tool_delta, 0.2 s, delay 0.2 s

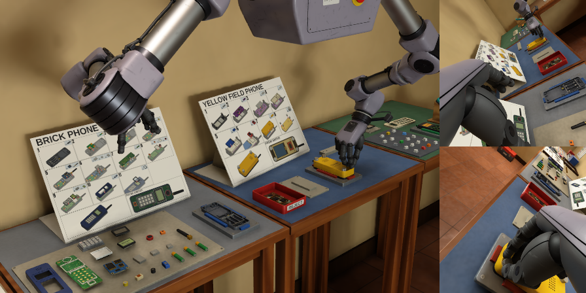R 414 711 1644, 1 100 0, -76 1 -65, 6, tips 13 33 124, 21 55 126, 5 54 125, -11 40 61, -27 38 56. L -223 479 1300, 14 98 11, -64 17 -75, 96, tips 15 12 123, 26 -105 124, 5 -106 125, -16 -106 122, -40 -102 103. Base. Camera 767, -1 36 93, 100 3 0

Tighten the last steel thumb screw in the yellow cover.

R500500500499500597494t503512497i499492497m500496498r500501496l500501497 L500500500500500500500t500500500m500500500
